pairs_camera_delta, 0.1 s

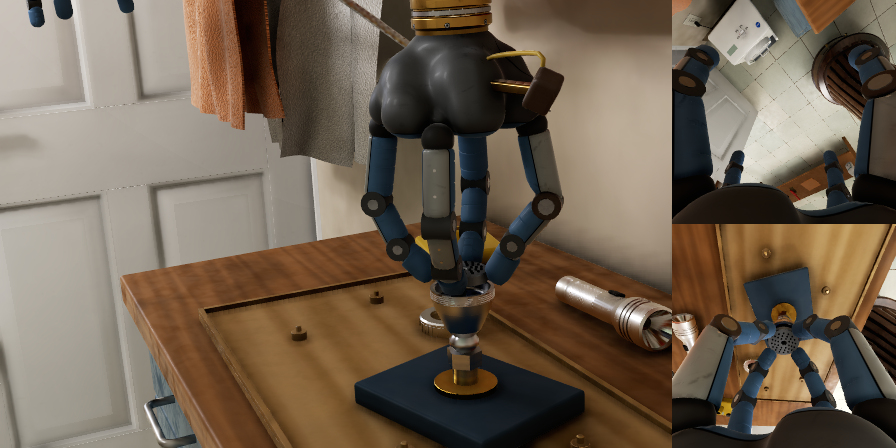R 99 30 717, 7 96 26, -94 -2 34, 37, tips 0 -29 179, 28 0 178, 0 28 179, -29 0 179. L -405 -299 1269, 14 96 23, 45 15 -88, 195, tips 0 110 179, 110 0 179, 0 -110 179, -110 0 179. Camera 355, -7 -96 -26

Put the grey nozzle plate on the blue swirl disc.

R: position x=+0 y=+6 z=+1 rotation rx=+0.0 ry=+0.0 rz=-0.1 grip=-15 thumb thumb_x=+0 thumb_y=+6 thumb_z=-3 index index_x=-7 index_y=-1 index_z=-3 middle middle_x=+0 middle_y=-8 middle_z=-4 ring ring_x=+8 ring_y=+0 ring_z=-4 | L: position x=+0 y=+0 z=+0 rotation rx=+0.0 ry=+0.0 rz=-0.1
